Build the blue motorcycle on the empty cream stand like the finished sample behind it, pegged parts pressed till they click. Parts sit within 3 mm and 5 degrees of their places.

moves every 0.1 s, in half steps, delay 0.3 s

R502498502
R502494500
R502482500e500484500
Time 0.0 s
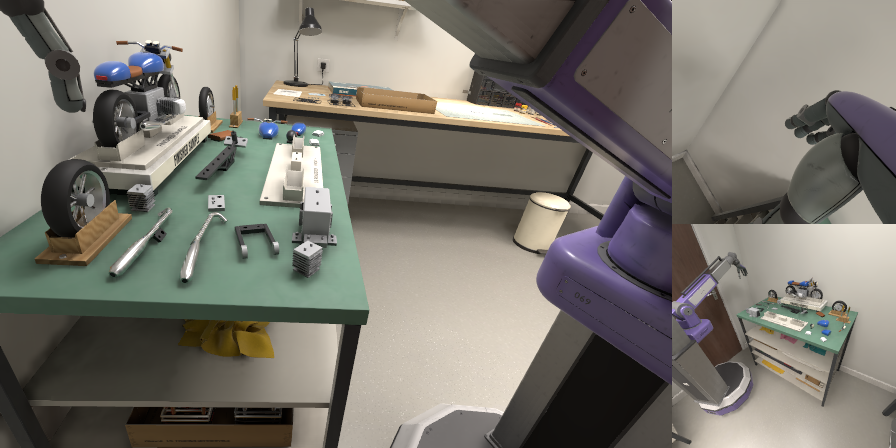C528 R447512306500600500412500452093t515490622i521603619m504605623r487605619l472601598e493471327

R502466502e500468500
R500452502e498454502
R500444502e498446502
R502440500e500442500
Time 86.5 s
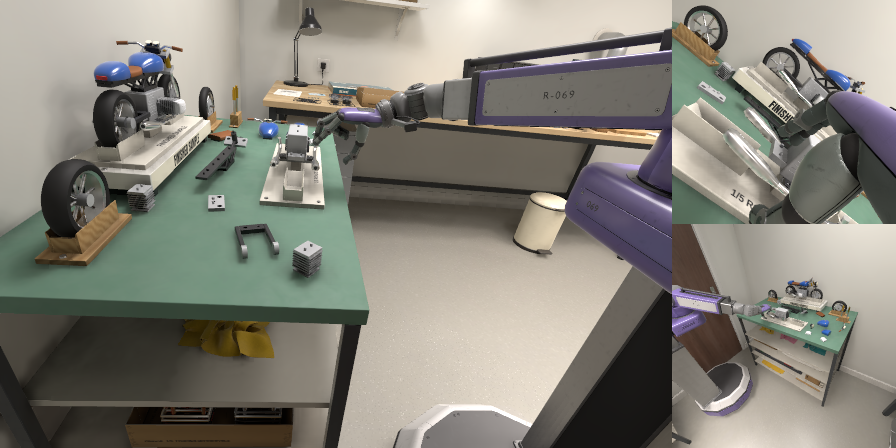C528 R506559454454589496412453488072t515504622i524591623m506591623r492531578l482532570e568523445

R441502388515488477500
R439506390517488477500
R438508392517488477500
R436512393517490479500
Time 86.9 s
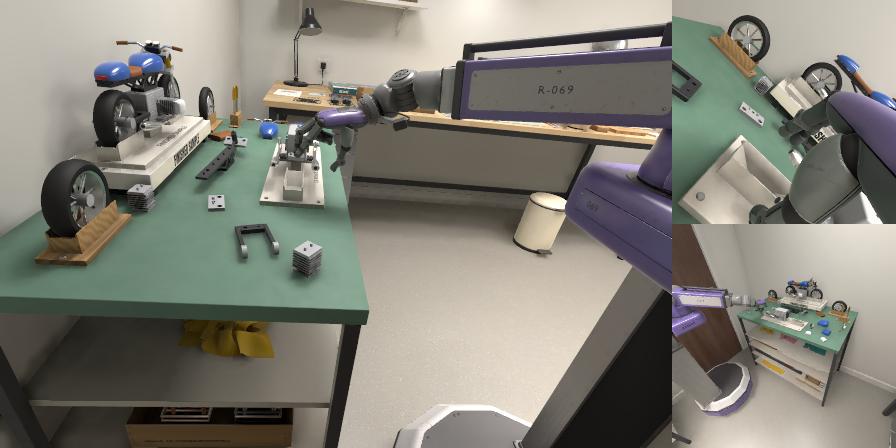C528 R497559432467594501408468478072t515504622i524591623m506591623r492531578l482532570e558517426

R436512395515492479500
R442514402513492481500
R451514416511494486500
R463512437510496490500
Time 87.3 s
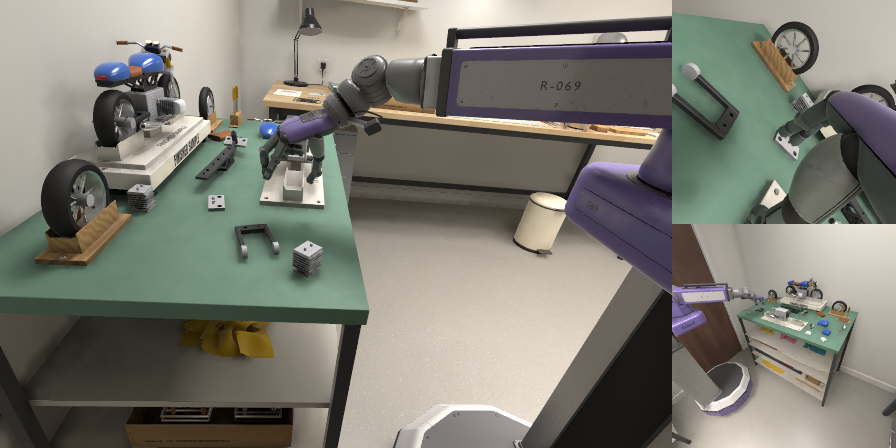C528 R485561409482598511406487468072t515504622i524591623m506591623r492531578l482532570e542512407

R476508459506498494500
R489504480
R498500494500498500500
hold
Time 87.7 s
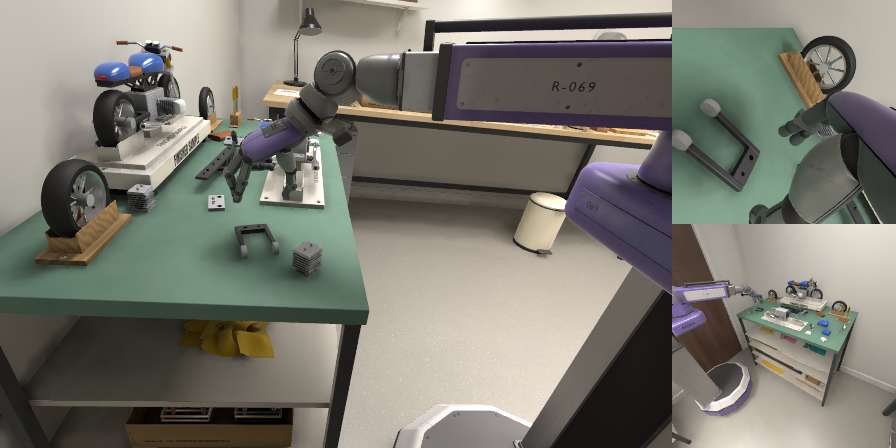C528 R476564394492598519407499464072t515504622i524591623m506591623r492531578l482532570e529511391

R502500502500500500500
hold
hold
R498520494
R496542490
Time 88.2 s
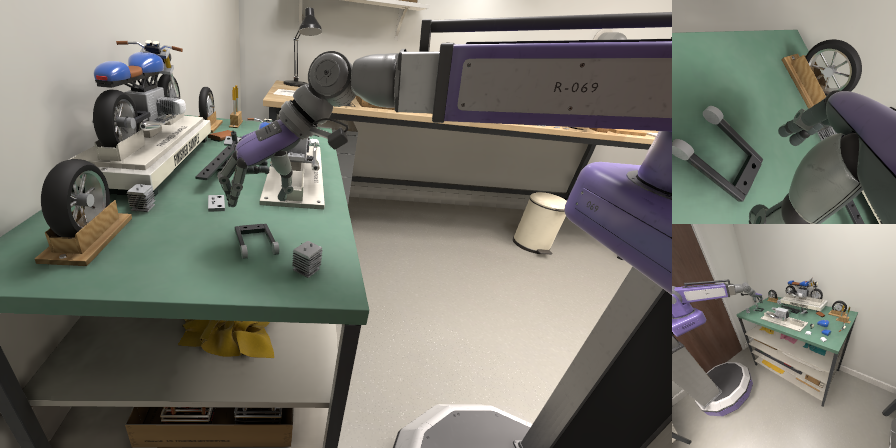C528 R475565392492598520407500463072t515504622i524591623m506591623r492531578l482532570e527511388

R494556488
R494558492
R496548498
R498532504t500502500i500498500m500499500
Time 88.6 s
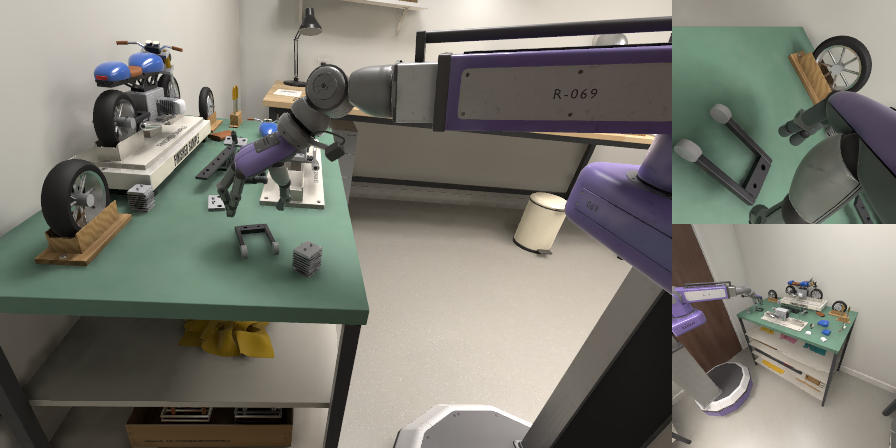C528 R474570391492598520407500464072t515504622i524591623m506591623r492531578l482532570e526515388

R500518504t500506500i500495501m500495500
R500508502i500494500
Rt500504500i500494500m500495500
Rm500495500
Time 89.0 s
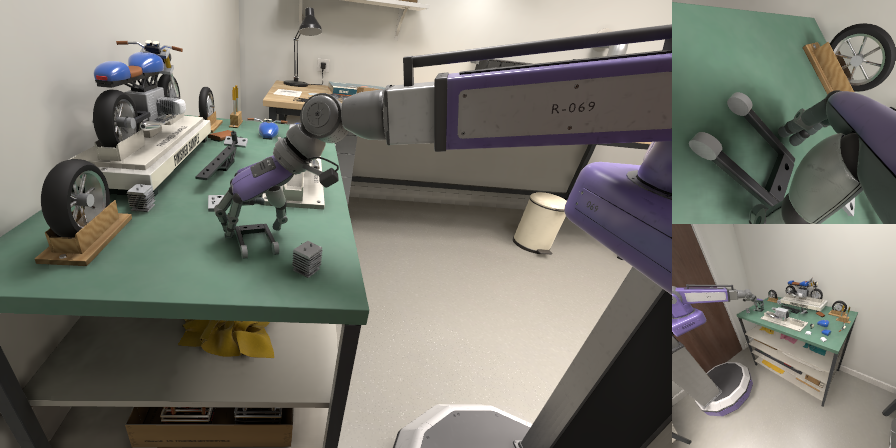C528 R473579391492598520407500464071t515505622i523590623m506591623r492531578l482532570e525523387

Rt500501500i500495500m500495500
Rt500502500i500494500m500495500
Rt500500499i500494500m500495500
Rt500499500i501500500m500495500
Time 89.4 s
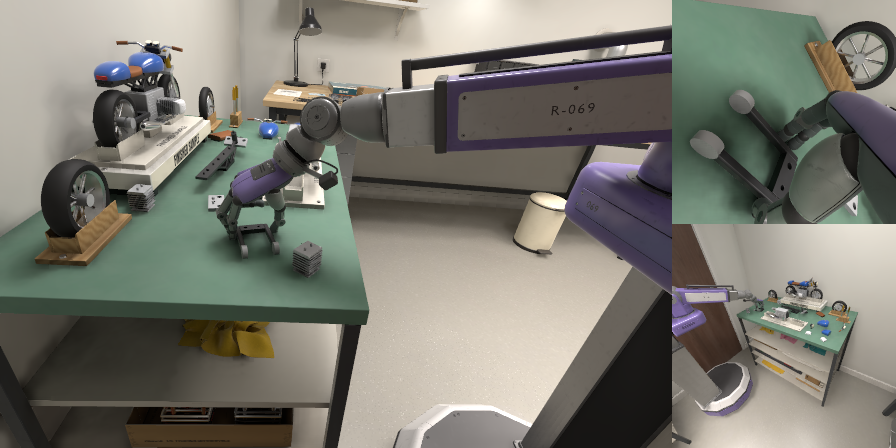C528 R473580391492598520407500464060t515509622i523583623m506584623r492531578l482532570e525524387

Rt501507499i500498500m500498499
Rt501520498i499492500m500493499r500499497l501500498
Rt502531494i498485499m500487497r500499496l501499496
Rt502531493i498482498m499483496l502499496
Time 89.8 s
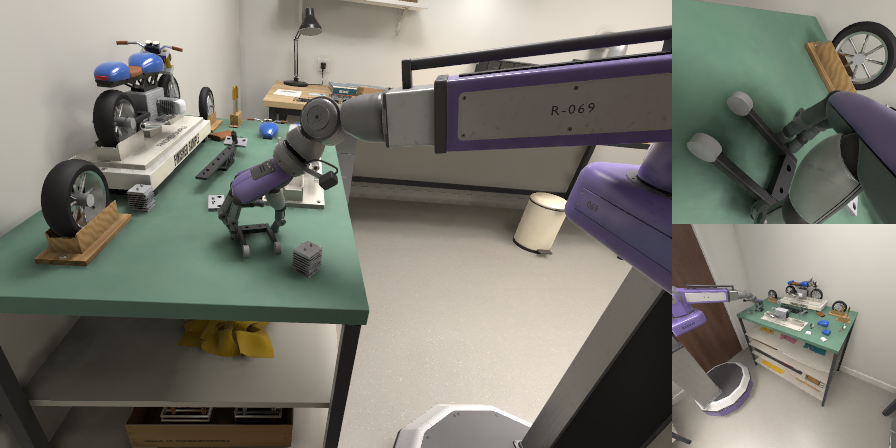C528 R473580391492598520407500464058t515508622i524581623m506580623r492531578l482532570e525524387

Rt502531493i499481498m499482496r500499496l502499496
Rr500499496l501500496
Rt502532492r500499496l501499496
Rr500499496l501499496
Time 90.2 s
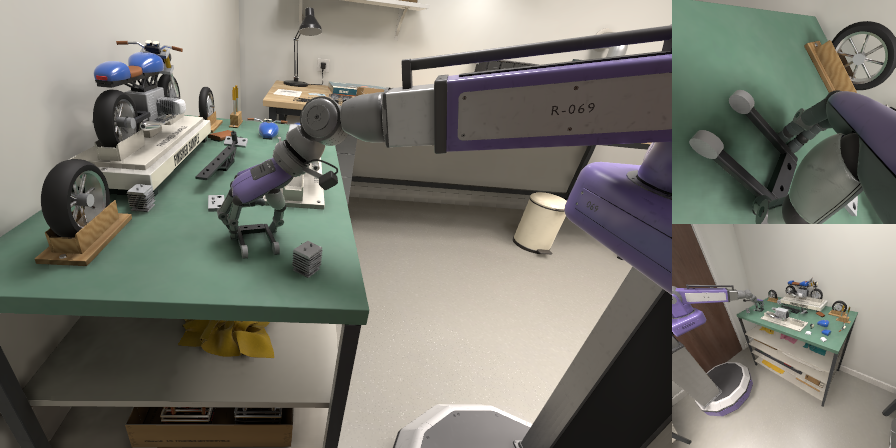C528 R473580391492598520407500464054t515512622i523581623m506581623r492530575l483531566e525524387

R502500502r500499496l501500496
hold
R502500502t501532492r500499496l500500498
Rr500499496l500500498
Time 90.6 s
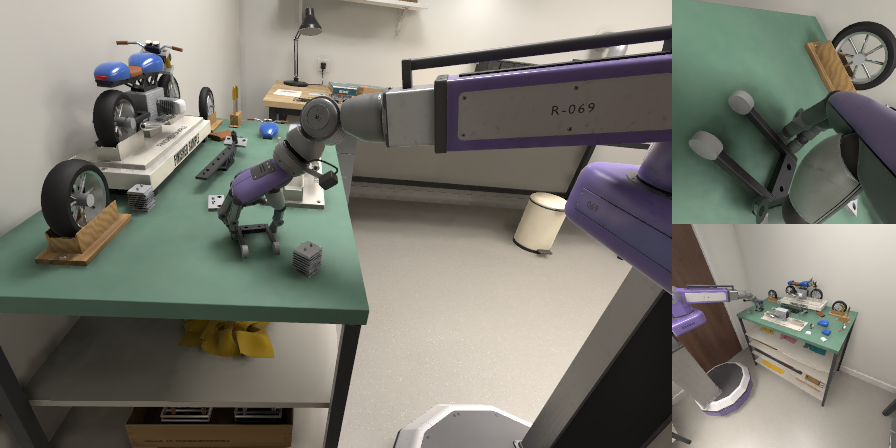C528 R473580391492598520407500464054t515511623i524580623m506580623r492529571l484530561e525524387

hold
hold
R502480504r500501498
R502458512500502500500
R507440536502508500500
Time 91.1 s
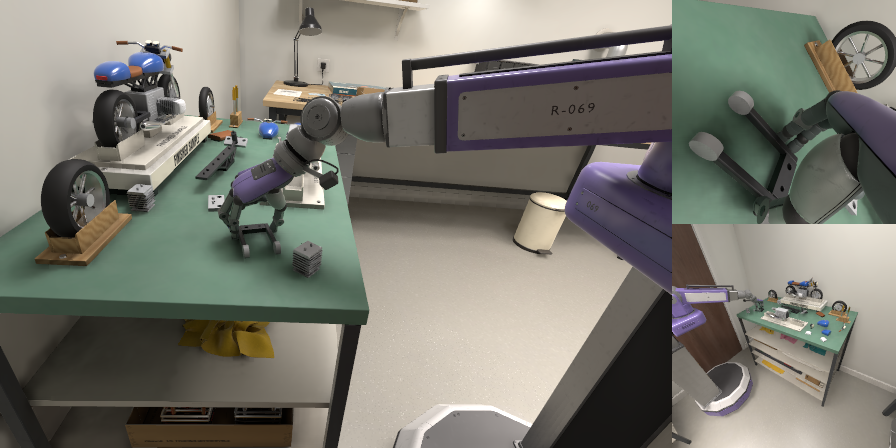C528 R473580391492598520407500464054t514512623i524580623m506581623r492528567l484531557e525524387

R515434563504514502500r500500497
R522432589504516502500
R522434603502516500500
R525444613502514500500
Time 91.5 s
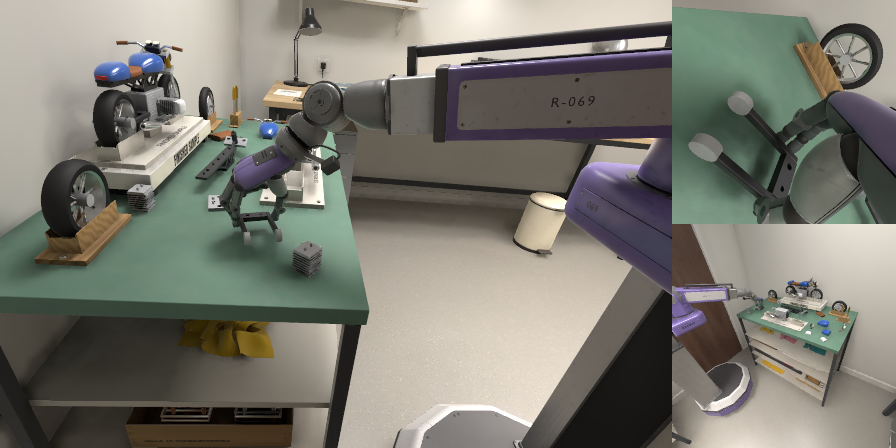C528 R474573394493598520406500466054t514511623i524580623m506581623r492528566l484531557e526518389

R525454617504514500500
R525464619504514500500
R525472619504514500500
R525484619504516500500
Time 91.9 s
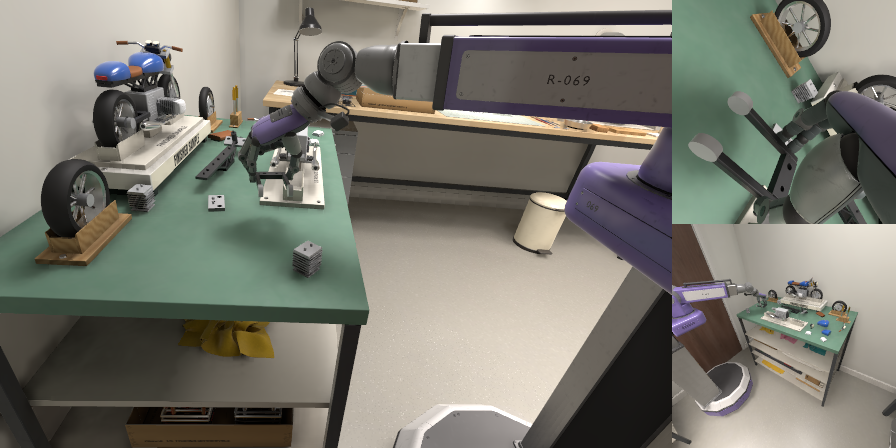C528 R478560415494597522403500476054t514511623i524580623m506581623r492528565l484531556e530508403

R523494615506516500500
R516506593504516500500
R511516568504512500500
R506528540
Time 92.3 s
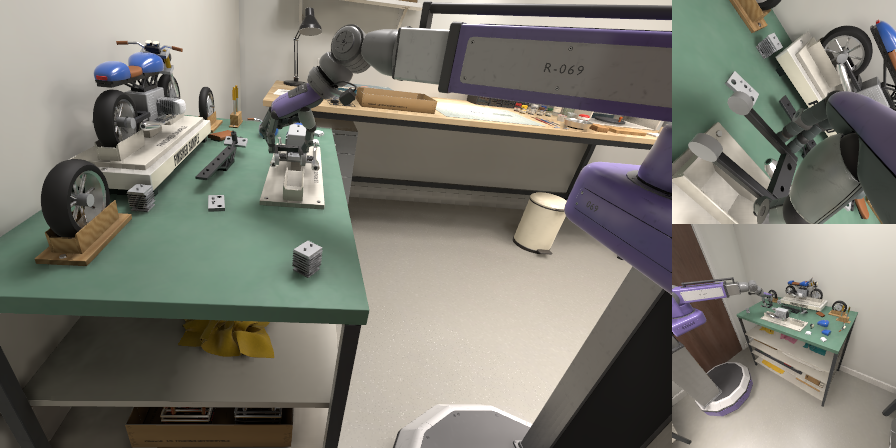C528 R483554439497597525401500486054t514511623i524580623m506581623r492528565l484531556e532503420

R503532520
R500522506
Rt503532492i498482498r499501498
hold
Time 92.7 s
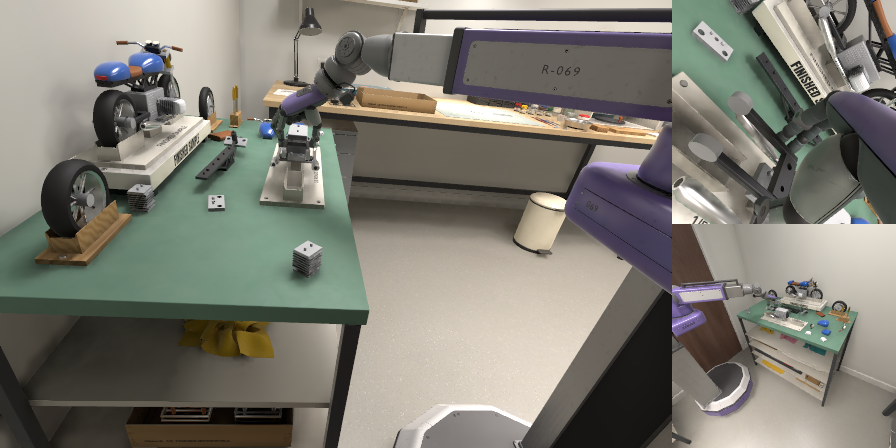C528 R485557455499596527400500494054t514511623i524580623m506581623r492528565l484531556e533506431

hold
hold
hold
hold
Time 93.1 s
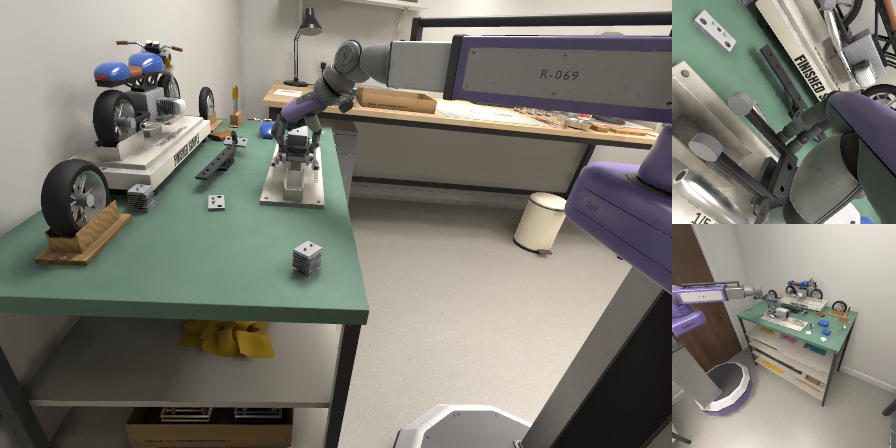C528 R485560456499596527400501494054t514511623i524580623m506581623r492529564l483531556e533509431

R500498498
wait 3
R502500502500502500500
R502502504
R500504502
R500506500
R500508500
R502508500
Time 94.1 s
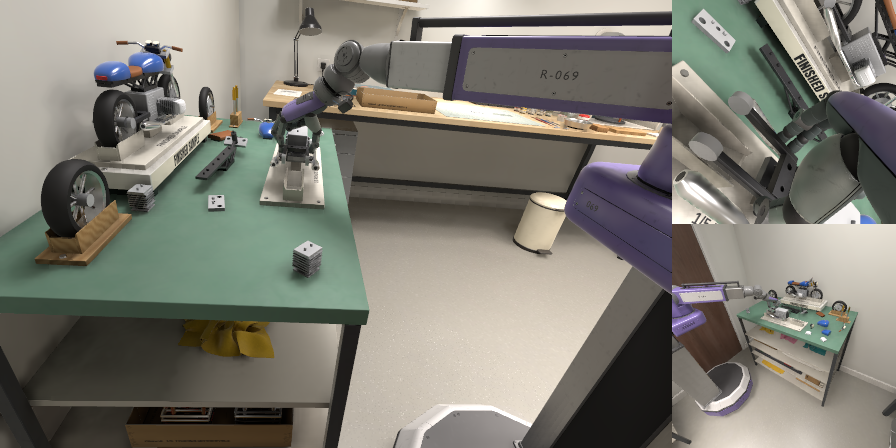C528 R485560456499596527400501495054t514511623i523580623m506581623r492529564l483531556e533509431

R502508500
R502506498
hold
R500502500
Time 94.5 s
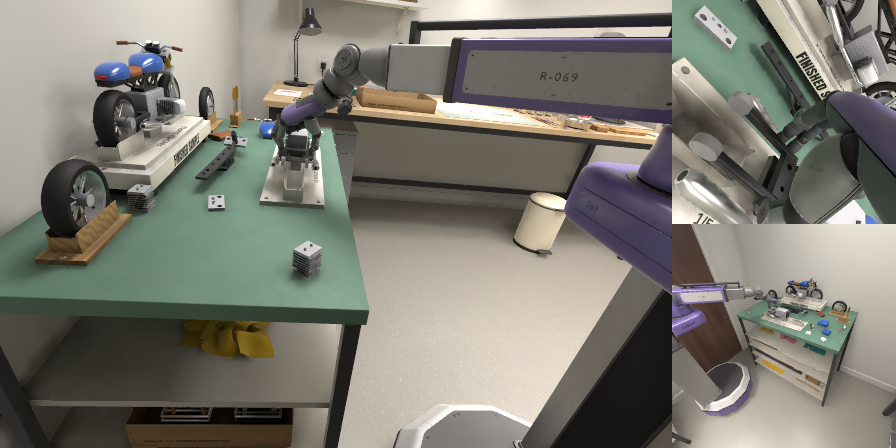C528 R485562456499596527400501495054t514511623i523580623m506581623r492529564l483531556e533510432

hold
hold
Rt501517497i499491499m500491498r500500499
Rt501500500i501500500m501500500r500500501l501500500
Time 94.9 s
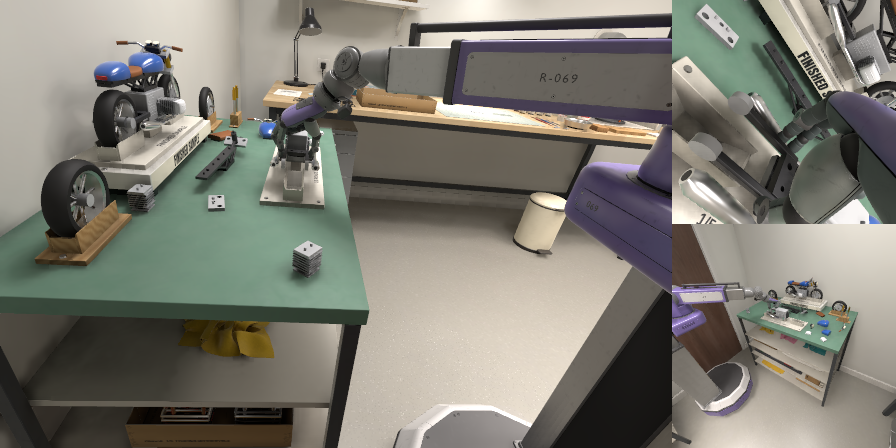C528 R485563456499596527400501495054t515511623i523580623m506581623r492529564l483531556e533511431

Rt500499500i500501500m500501500r499500500l499500500
Rt500499500r500500499l499500500
Rt500499500i499500500m499500500r500500499l500500501
Ri500501500m500501500l501500500
Rt500496499i500505500m500505500r500500501l501500501
Rt500494499i500507500m500508500r500501505l500499505
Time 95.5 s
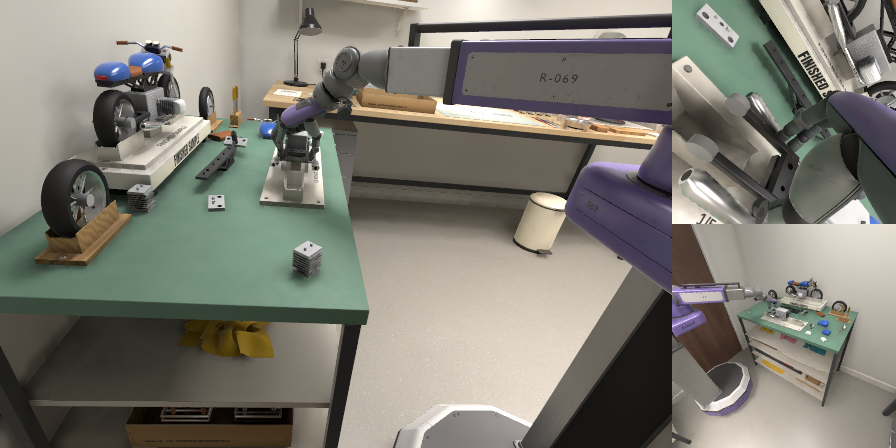C528 R485563456499596527400501495058t515510623i524582623m506582623r492528565l482531556e533511431

Rt500497500m500506500r500501506l500500509
Ri500506500l500500507
R500488498t500502500i501505499r500501503l500502509
R498470496r499501503
R492454498498508502500t500505499i500498500m500497499r499502506l500502507
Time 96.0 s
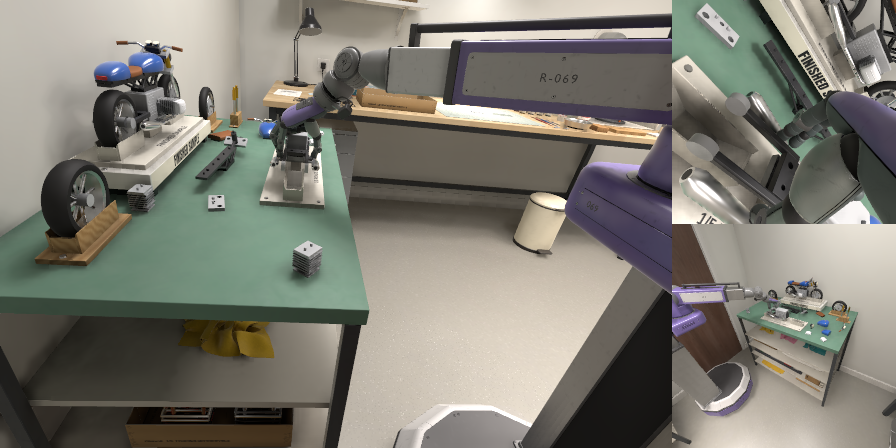C528 R485563456499596527400501495069t515504622i523587623m506589623r492529569l483530560e533511432

R484444507498524506500t500506500i500495501m500495500
R477432513498540510500t500505500i500494500
R469418515498552512500i500495500m500495500
R466406501499560514500
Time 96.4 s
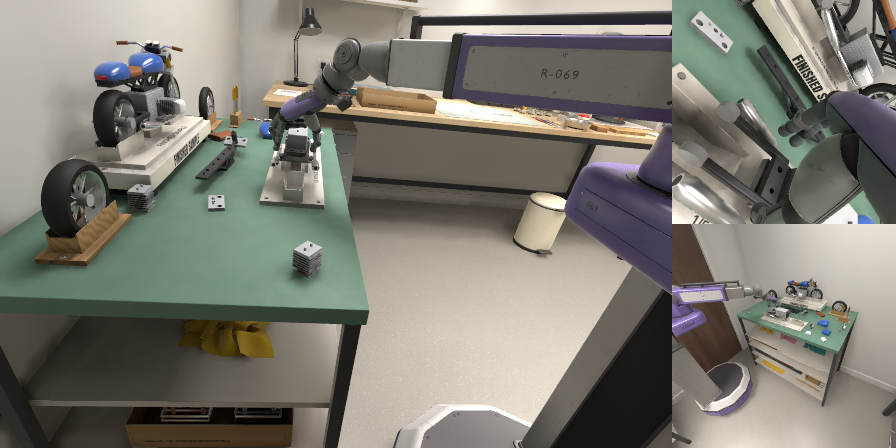C528 R485558456499596527400500497068t515507622i524591623m506589623r492531575l482531568e532507431

R469400481501566514500i500498500
R482416451501568514500t500499500i500498500
R501448424503570516500t501509499i500493500m500494499r500499497l501500498
R521494417507570518500t500501500i500499500m501500500r500499500l501500500
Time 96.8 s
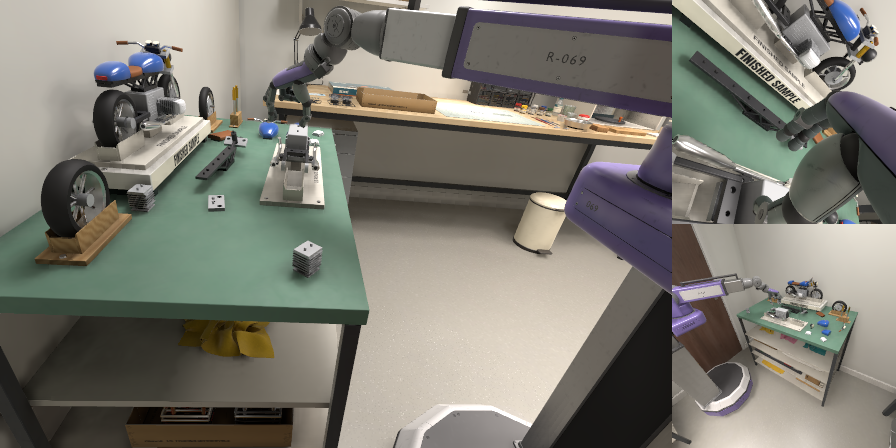C528 R479542458501597525405493531057t515512622i524584623m506583623r491532578l482532571e526495426

R533544433509568522500i500501500
R537582464511566524500r500500501l500501501
R534600501509562522500
R525596523507552520500
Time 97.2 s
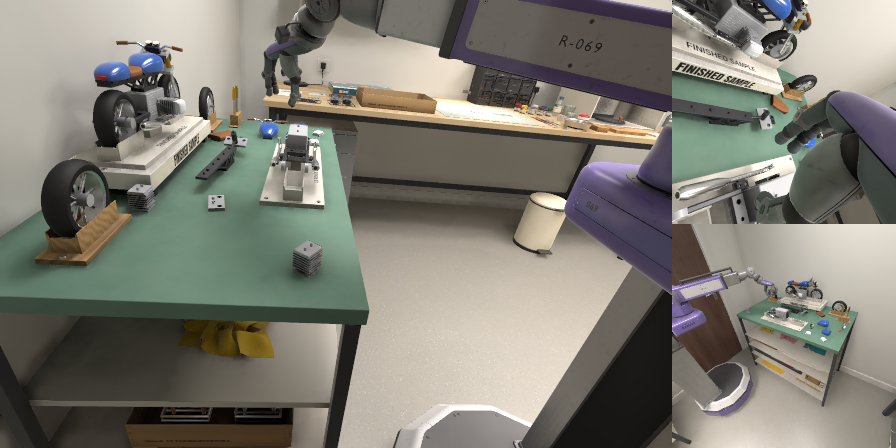C528 R478531445502597525433482572048t515516622i524579623m506579622r491531577l482532569e521489404

R517578531505540514500
R513558529504530510500
R509542528502524508500
R505534522502518506500
